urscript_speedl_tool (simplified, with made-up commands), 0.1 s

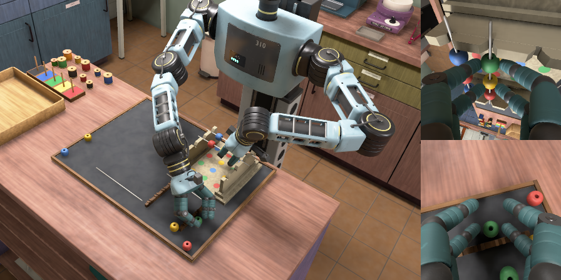R 46 907 691, 43 71 -56, -79 0 -61, 28, tips 19 -22 131, 19 22 131, -19 22 131, -19 -22 131. L 130 860 900, -17 89 43, -58 26 -77, 19, tips 19 17 131, 19 -18 131, -19 -15 130, -19 13 130. Base. Camera 949, 5 67 74, 100 -8 0

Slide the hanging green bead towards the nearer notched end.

right: speedl(in_tool([0.000, 0.000, 0.000, -0.01, 0.03, 0.05]), a=5)
right: rq_move(211)
right: set_thumb([0.000, 0.026, 0.000])
right: set_index([0.000, -0.027, 0.000])
right: set_middle([0.000, -0.027, 0.000])
right: set_ring([0.000, 0.027, 0.000])
left: speedl(in_tool([0.000, 0.005, 0.001, 0.02, 0.01, 0.04]), a=5)
left: rq_move(218)
left: set_thumb([0.000, 0.000, 0.000])
left: set_index([0.000, -0.012, 0.005])
left: set_middle([0.000, 0.000, 0.000])
left: set_ring([0.000, 0.000, 0.000])
set_base([0.000, 0.000, 0.00])
